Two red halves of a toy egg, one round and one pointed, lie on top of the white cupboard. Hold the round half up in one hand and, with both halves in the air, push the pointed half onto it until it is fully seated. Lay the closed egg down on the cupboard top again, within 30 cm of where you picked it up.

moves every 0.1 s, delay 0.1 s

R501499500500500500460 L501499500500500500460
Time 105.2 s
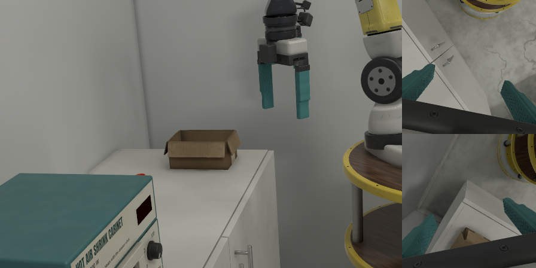C517 R562597740500600500548500412110e603498668 L538589565500600500548500412110e624500563

R493500497500501500460 L497503504501504502460
R481502491500503501460 L491509511503510504460
R469504487500505501500 L486513517505514506500
R460506484500506501460 L484515519505515507500
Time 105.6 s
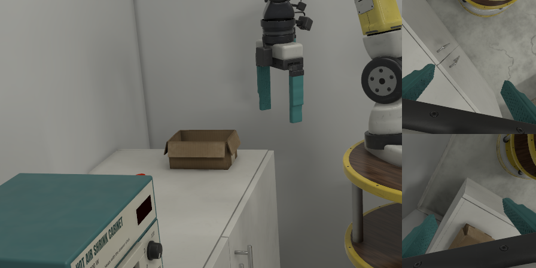C517 R556598738500600500545500411097e602498669 L535592568497600503539504408108e623500563

R456507482500506501476 L484515519505515507465
R455507481500506501500 L484514519505516507500
R455507481500506501500 L484514520505516507500
R455508482500507501500 L484514520505516507500
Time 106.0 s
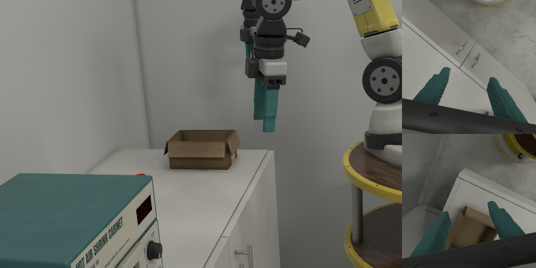C517 R535601729499600500537500407063e595500670 L527598577488599512514514402062e619502561

R455508482500507501500 L485514520506516507500
R456509482500506502500 L485514519506516508500
R456510482500506502500 L485514519505516508500
R456510482500506501500 L485514520505516507500
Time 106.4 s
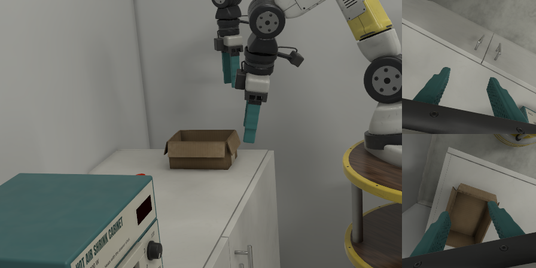C517 R515606721498600500527501404063e584504672 L519605586482595524488522403062e613505559

R456511482500506501500 L484514520505516507500
R456512482500507502500 L485514519506515507500
R456513482500507502500 L485513520506515507500
R457513482500506501500 L485513520505516507500
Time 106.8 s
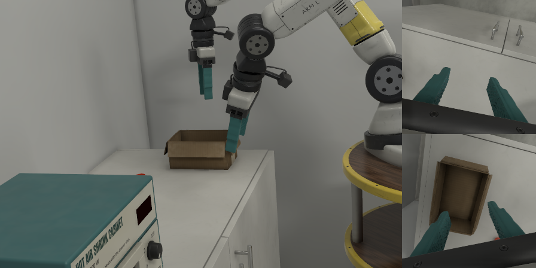C517 R494611713497600500517501401063e571511672 L511612595480591536462526411062e604511554

R457515483500506501500 L486514520505516507500
R458516483500506502500 L486514519506516507500
R458517482500507502500 L486514519506516507500
R458518483500507502500 L486514519505515507500
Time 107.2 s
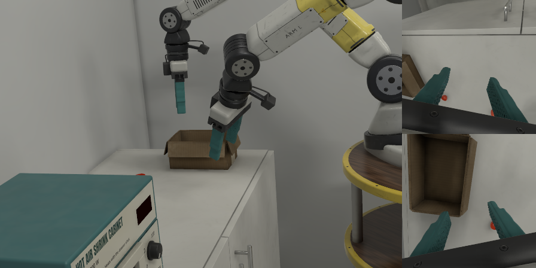C517 R475618705496600500507501400063e556520671 L504619604481586548438528426062e594520549

R460521484500506501500 L486514520505515507500
R461523484500506501500 L486513519505516507500
R462526485500506502500 L486513519505516507500
R464529485500506502500 L487514520506516507500
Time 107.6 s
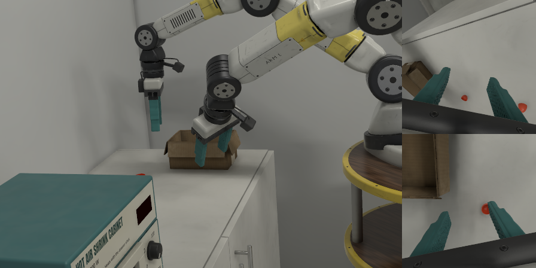C517 R456629697496600501497501400063e542535669 L497625613486580558420525446062e584532545

R468533487500507502500 L487514520506516507500
R473538489500507502500 L487514519505515507500
R481538493500506501500 L488512518505514507500
R490534496500505501500 L489511516504514506500
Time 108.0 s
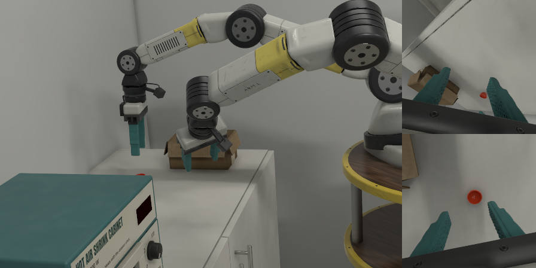C517 R442645691494600501486500401063e530554666 L490632621493574567407519469062e573548544

R497522498 L493508512503510504500
R500508499500501501500
hold
hold
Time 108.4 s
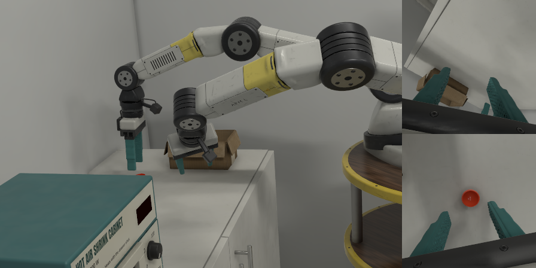C517 R440653691494600501483500402063e527562666 L487635625497572570403515481062e567559547

hold
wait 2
R504498499 L502498499
L503498499
hold
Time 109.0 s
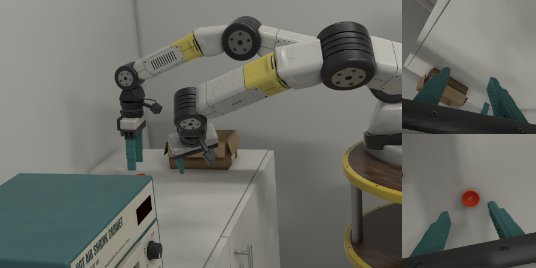C517 R440653690494600501483500402063e527561666 L487635625497572570403515480062e568558547

hold
R502498500 L501499500
R502499500
R504505497500500498500
R507512494499500496500
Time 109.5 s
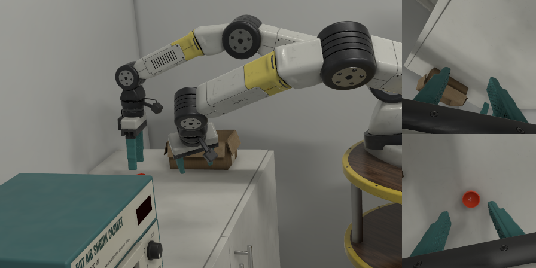C517 R441653691494600501483500402063e527561666 L487635625497572570403515480062e568558547

R507514494499500496500
R506513496499500497500
R505510497
R503507499500500499465
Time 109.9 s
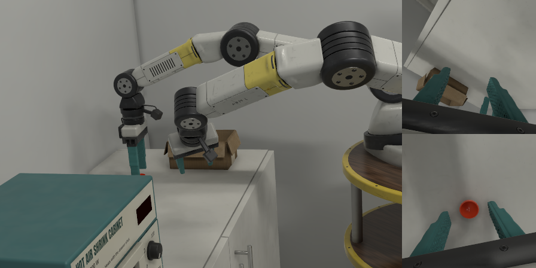C517 R443659688499600500483500402063e525566666 L487635625497572570403515480062e568558547

R502503499
R502502500
hold
hold
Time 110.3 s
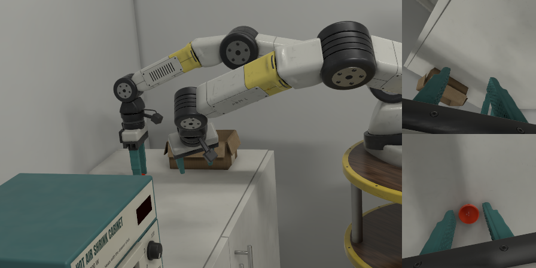C517 R443662688500600500483500402032e525568666 L487635625497572570403515480062e568558547

R502499499500500501494
hold
R502499499500500500500
hold
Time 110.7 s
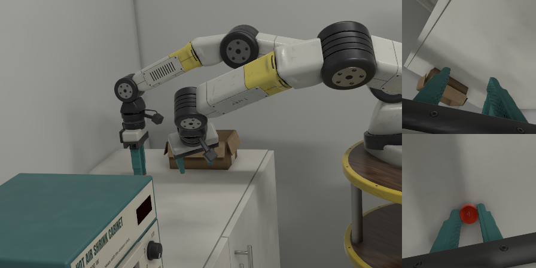C517 R443662688500600500483500402028e525567666 L487635625497572570403515480062e568558547

hold
R503489498500500500509
R506479495499500500500
R514472487494500501500
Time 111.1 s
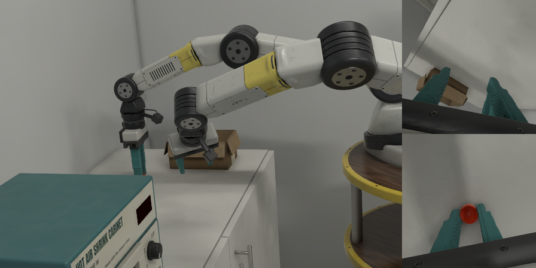C517 R443660688500600500483500402028e525566665 L487635625497572570403515480062e568558547

R522471478489500502500
R529474472487500503500
R533480468486500502500 L502500500
R534485466485500502500 L502503504501503502500
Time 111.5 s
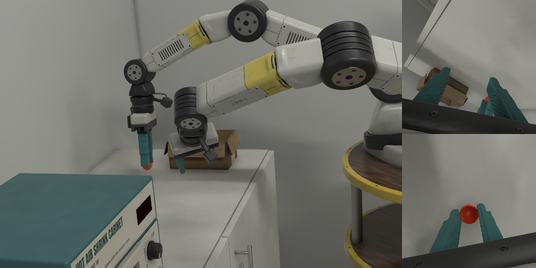C517 R452649680497599486483486402029e533547667 L487635625497572570403515480062e568558547

R534489465485500502500 L503506509502506503500
R534492465486500502500 L504509512503508503500
R535493465486500503500 L504509512503509504500
R535495465486500503500 L505510513503509504500
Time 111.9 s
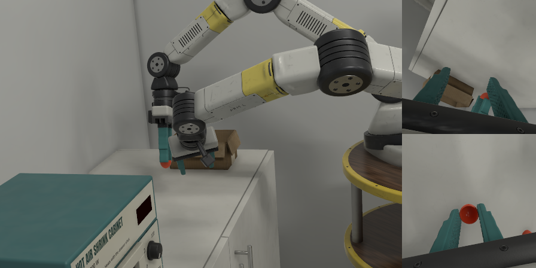C517 R467644664494594466484465408029e544533672 L488637629501570572401512489062e566563548

R535496465486500502500 L505510513503508504500
R534497465486500502500 L504510513503508504500
R532498467486500503500 L505509513503509504500
R527499474489500502500 L505509512502509504500
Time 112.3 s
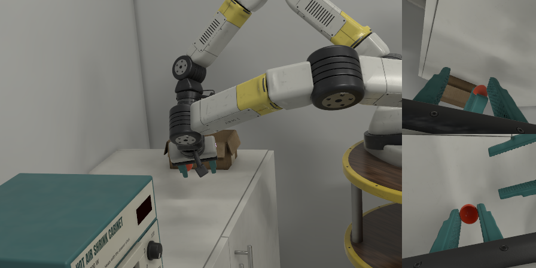C517 R482643649490584447485446417029e554525677 L489642635507567574400507503062e563570551

R520499481492499501500 L504508511502508504500
R511500489495499501500 L504507509502506503500
L503506506502504502500
L502502504501503501500
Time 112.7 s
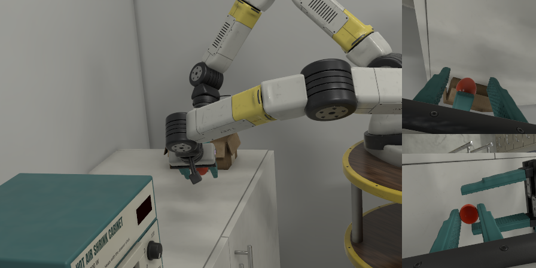C517 R491643641489577437487436424029e557524681 L491646640512565575401501515062e560577555

hold
hold
hold
hold
hold
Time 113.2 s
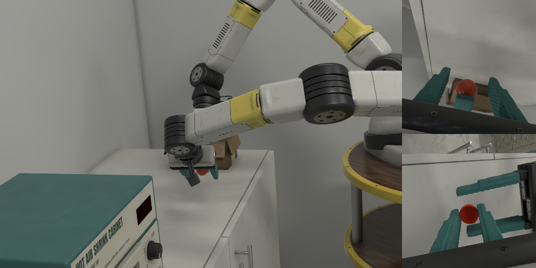C517 R491643640489576437487436425029e557524681 L491647641514564575402500518062e560578557

R501499499
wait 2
R501499500
hold
L502499499500500500465
L502498499
L502498499
hold
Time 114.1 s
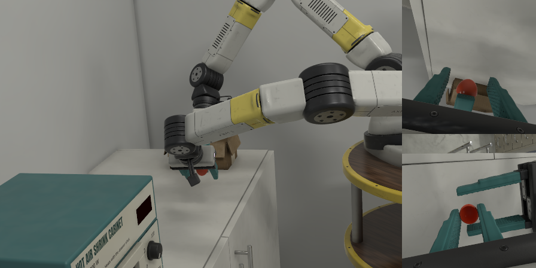C517 R491643640489576437487436425029e557524681 L491647641514564575402500518052e560578557

R501499499500500500507
hold
L502499500501500501496
hold
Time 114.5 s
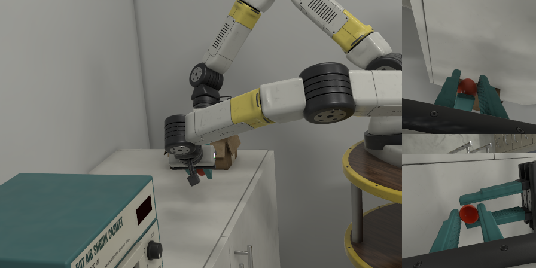C517 R491643640489576437487436425029e557524681 L491647641514564575402500518029e560578557

L502499500500500500500
R501499500
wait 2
R501499500500500500534
hold
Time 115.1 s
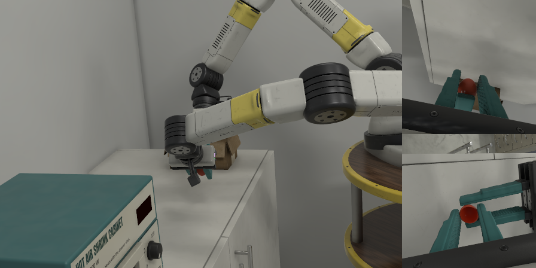C517 R491643640489576436487436425029e557524681 L491647641514564576402500518029e560578556

hold
hold
hold
hold
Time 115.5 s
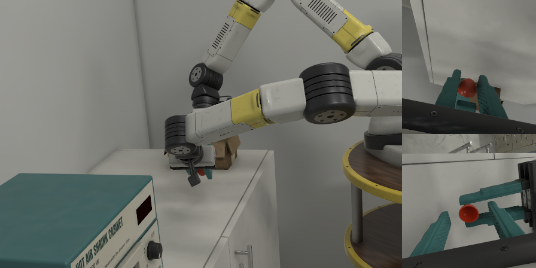C517 R491643641489576436487436425063e557524681 L491647641514564576402500518028e560578556

R501495502
R499489507
R490485509502501501500 L502499499500500500496
R475484508506501502500 L502499499500500500509
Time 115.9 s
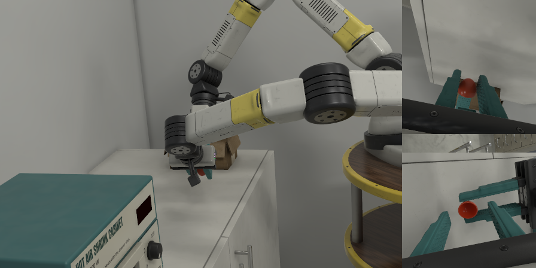C517 R490640643489577437487436424063e558524681 L491647641514564576402500518028e560578556

R463487504509501502500 L501499499500500500490
R457493498511502503500 L501499500
R454498495513502504500
R453501492514502504500
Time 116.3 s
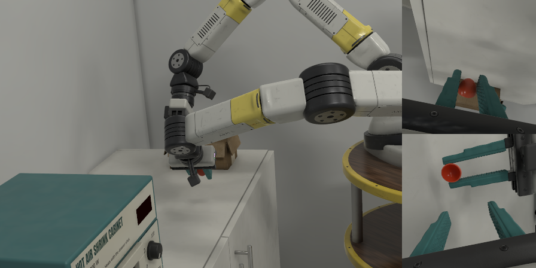C517 R472636643484584449487447416063e554524675 L491647641514564575402500518028e560578556

R454504490514503504500 L502499499500500500490
R454506490514503504500 L502499500500500500490
R455507489514503504500 L501498500500500501490
R455509488514502505500
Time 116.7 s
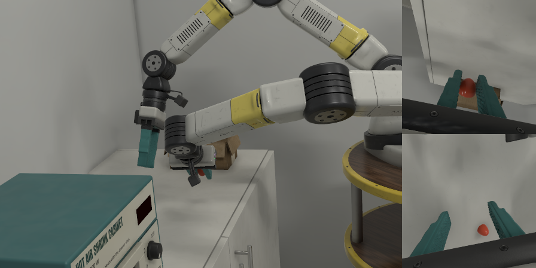C517 R451638639478592468486464408063e544530661 L491647641514564575402500518025e560578556

R455511488513502505500 L502499499
R456513488513503504500
R458515488514503504500
R459518488514502504500
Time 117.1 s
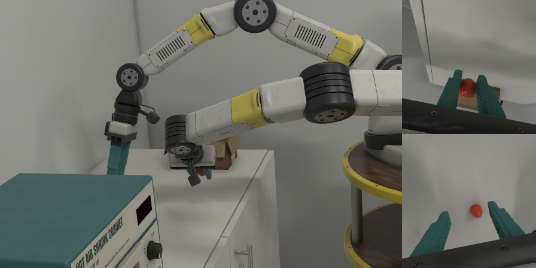C517 R431644633472595487485482403063e533542645 L491647641513564575402500518025e560578556

R465521489513502504500
R475523491511502504500
R486517495507501503500
R496508498503500502500
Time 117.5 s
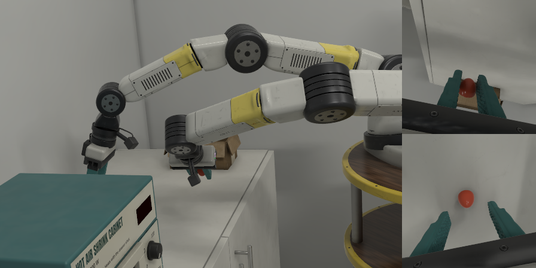C517 R417653629468595504483499402063e525563632 L491647641513564575402500518025e560578556

R501501500
hold
hold
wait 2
R503499501
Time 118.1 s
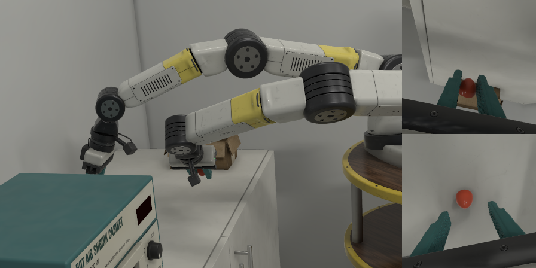C517 R416654628467594506483500401063e524566630 L491647640513564575402500518025e560578556

hold
R502498501
hold
R502499500
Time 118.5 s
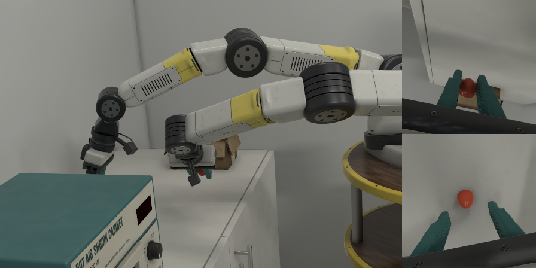C517 R416654629467594506483500401063e524565630 L491647641513564575402500518025e560578556

R502501500
R502508500
R502515501
R501517502
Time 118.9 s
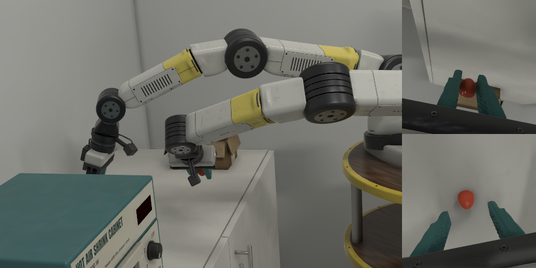C517 R416656629467594506483500401063e524566630 L491647641513564575402500518025e560578556

R500514502
R500511501
R500508500500500500460
R500504500500500500460
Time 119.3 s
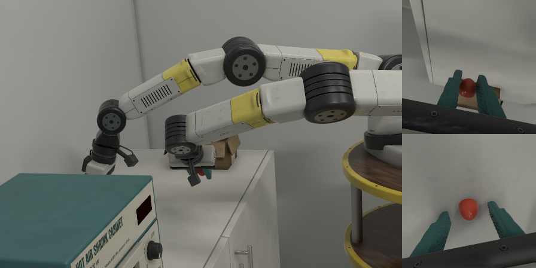C517 R415663630467594506483500401063e523571631 L491647641513564575402500518025e560578556

R501501500500500501460
hold
hold
R502498500500500500460
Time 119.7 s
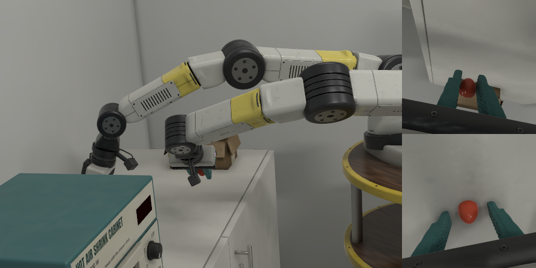C517 R415665630466594506483500401040e522572631 L491647641513564575402500518025e560578556

R502499500500500500469
R502499500
hold
hold
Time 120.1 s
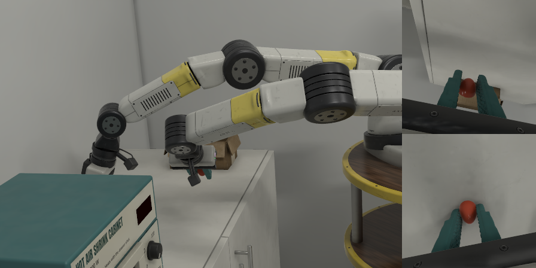C517 R415665630466594506483500401025e522573631 L491647641513564575402500518025e560578556

hold
hold
R502498499
hold
R502498499
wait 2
R505486501
R509472502498500500500
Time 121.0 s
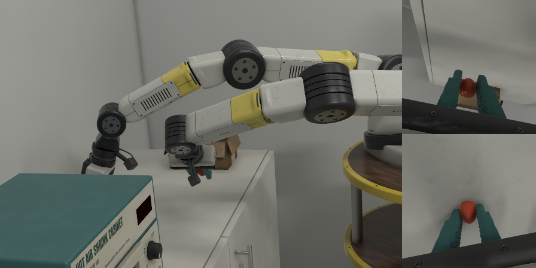C517 R415664630466594506483500401025e522572631 L491647641513564575402500518025e560578556

R520464505494500501500
R531464508490500502500
R538466509487500502500
R543471511487500502500
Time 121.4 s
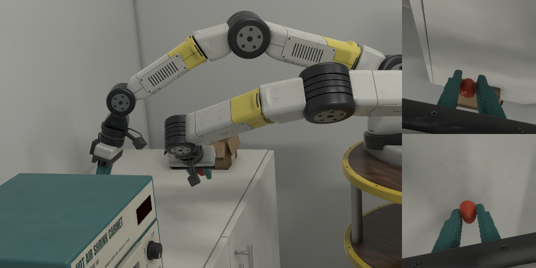C517 R425649633464593495483488402025e532545640 L491647641514564575402500518025e560578556

R546476511487500502500
R547479511487500502500
R548482511487500501500
R549485511487499501500
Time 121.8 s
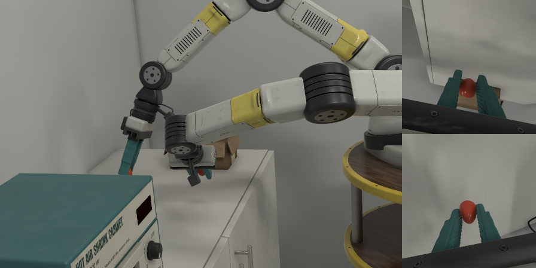C517 R442640638461590480483472406025e543529654 L491647641513564575402500518025e560578556

R550487511487499502500
R550489511487500502500
R551492510486500502500
R551495508486499502500
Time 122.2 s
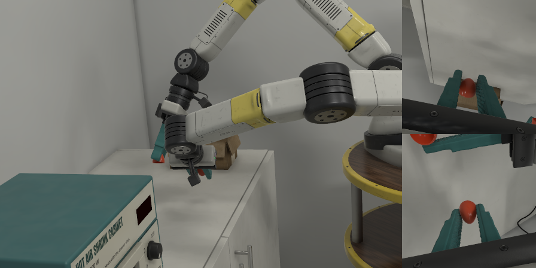C517 R464634643458583464484454413025e559519674 L491647641514564575402500518025e560578556

R550498507487499503500
R547502504488500503500
R534506498491500502500
R520509493
